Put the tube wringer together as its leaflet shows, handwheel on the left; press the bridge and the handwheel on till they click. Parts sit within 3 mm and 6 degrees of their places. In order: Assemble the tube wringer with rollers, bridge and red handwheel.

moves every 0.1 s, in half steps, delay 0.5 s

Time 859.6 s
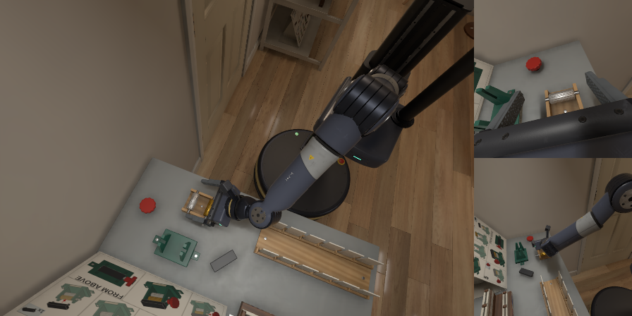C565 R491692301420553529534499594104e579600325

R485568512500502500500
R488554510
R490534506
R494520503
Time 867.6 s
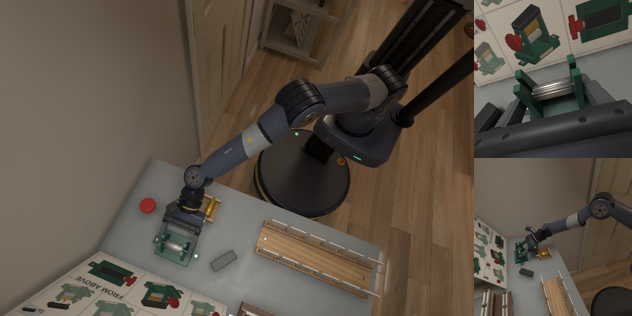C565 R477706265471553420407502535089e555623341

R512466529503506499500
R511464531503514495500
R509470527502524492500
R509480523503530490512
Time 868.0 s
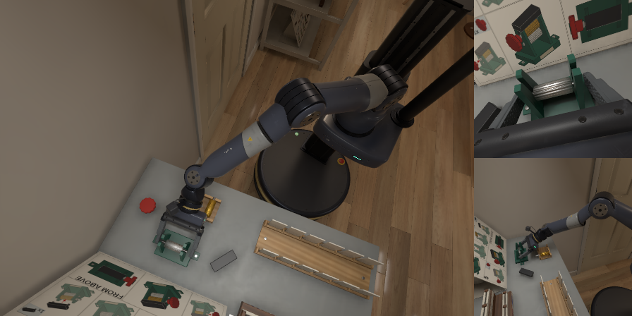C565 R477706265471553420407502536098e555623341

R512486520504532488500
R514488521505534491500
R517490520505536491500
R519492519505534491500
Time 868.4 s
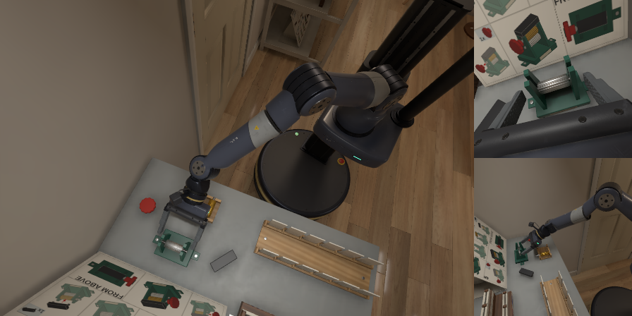C565 R479699272465555424410503543098e558613344

R520494522504534493500
R523496521505534494500
R523496521505534496500
R524496519504536497500
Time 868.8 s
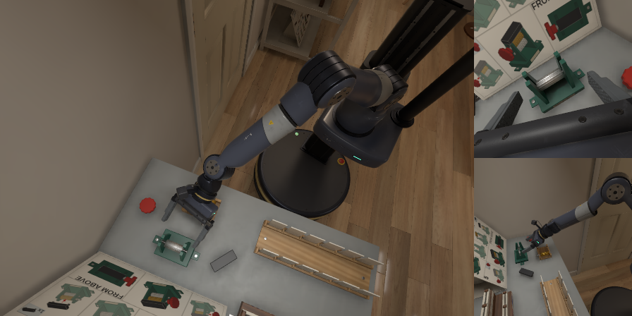C565 R481696276452560436424508564110e564603343

R526500520505536496500
R527502521505536496500
R526500523504536497500
R527500521504534500500
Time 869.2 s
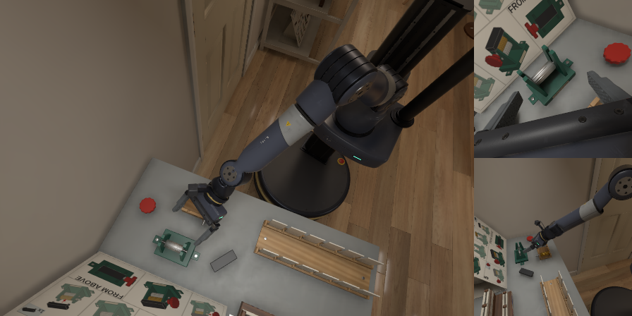C565 R486695280441565453444509582110e570597340

R526502520504534502500
R526502520504536502500
R527502521504536502500
R528504519505536503500
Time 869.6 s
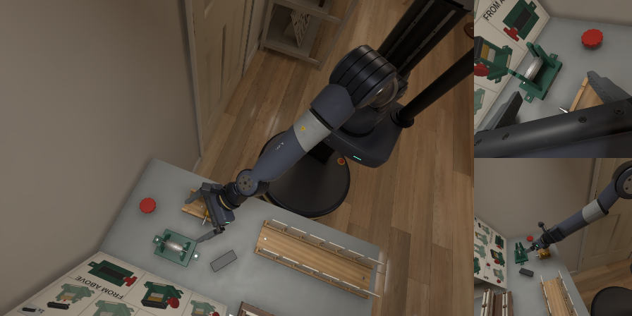C565 R491695284432568472469507595110e576593336

R526508520504534505500
R524510519504534505500
R521512516504532505500
R516514513503528506500
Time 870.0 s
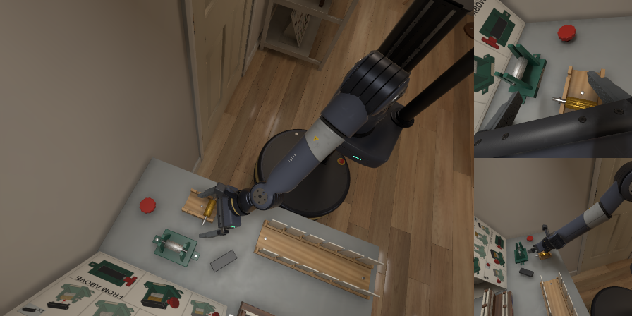C565 R496695289426567493495504600110e581592332

R509518509502522505500
R503516506503516504500
R503508504502508501500
hold
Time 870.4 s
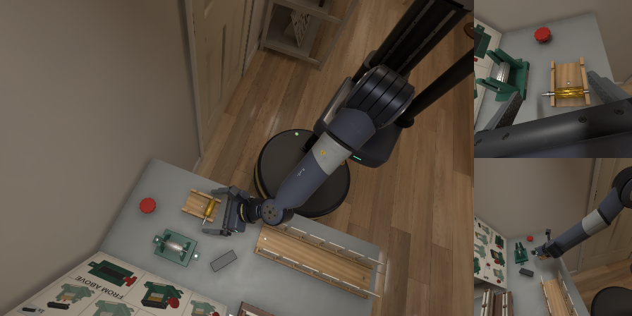C565 R502697293425565515521501598110e584595326

hold
hold
R488522505
R478544511499500502500
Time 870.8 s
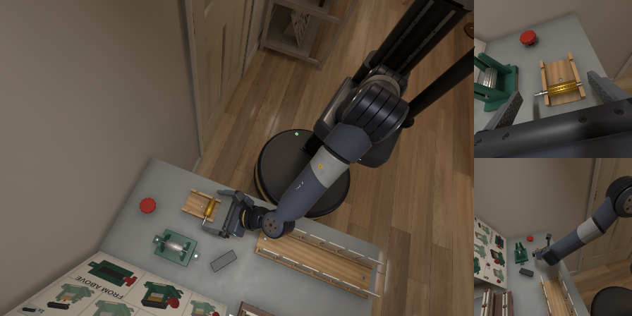C565 R503701294427562528535500594110e584601321

R481548510
R487538507
R493526505
R495518504
hold
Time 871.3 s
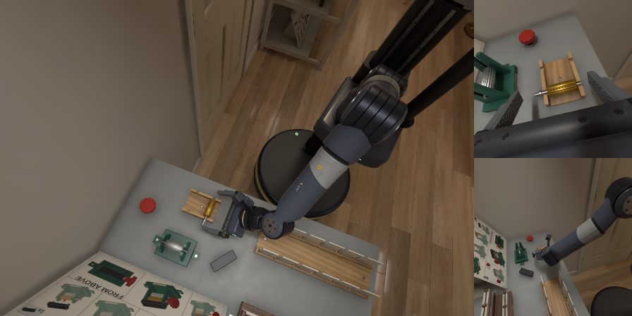C565 R502703294427562528535500594110e583603320

hold
R501498503500500500480
hold
hold
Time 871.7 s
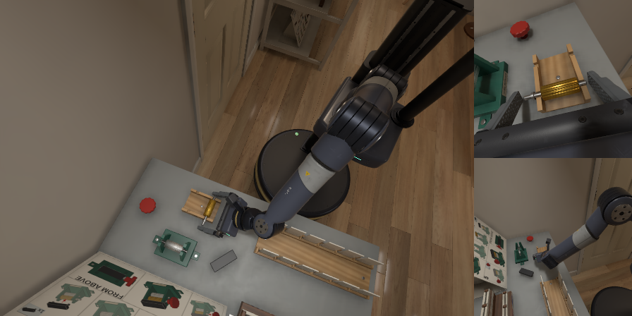C565 R499712296426562528536500593110e579609319

hold
hold
hold
R502486501
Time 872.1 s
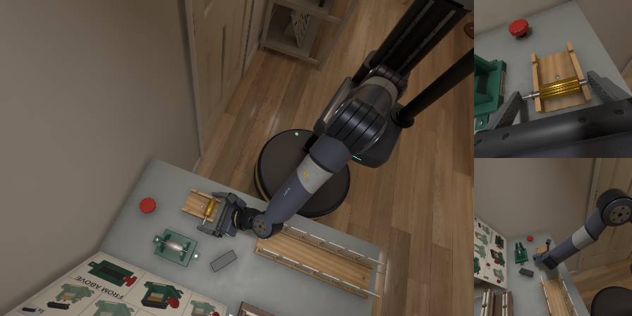C565 R499713296426562528535500594110e578610319

R500472500500498500500
R497462496499486497500
R497460494497474494500
R495462488495466493500
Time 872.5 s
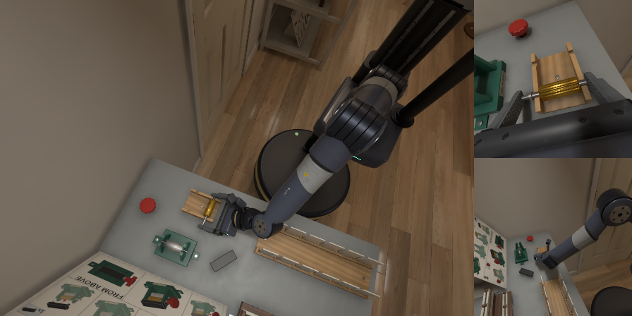C565 R499713296426562528536500593101e578610319

R492464485495464493500
R488466480494464495500
R485468477493464496500
R483472476493462496500
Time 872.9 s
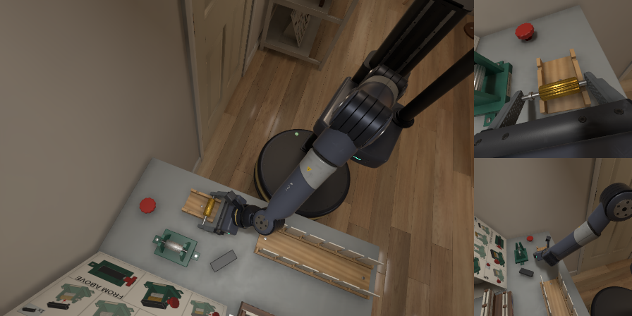C565 R498707296426563522529500596101e579606321

R482474475495462497500
R481474472493464501500
R481476472494464503500
R481478472494462503500
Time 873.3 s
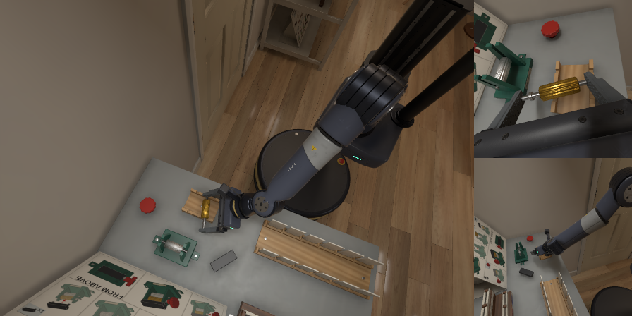C565 R496700291426567499502504600101e580596328

R479480471494462503500
R479482471495464504500
R479482471495464506500
R479480471494464508500
